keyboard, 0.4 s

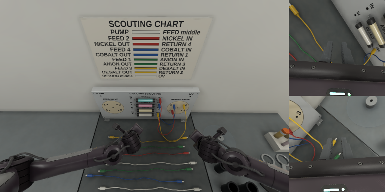R 283 626 277, 24 77 58, 73 26 -64, 19. L -67 651 325, -7 78 63, 67 -43 61, 19. Base. Head 0 48. Camera 779, 0 74 67, 100 0 0

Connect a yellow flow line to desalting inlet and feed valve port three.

R> d9 f65 s23 k6 e19 l8 L> a79 f25 w10 k8 q19 j10
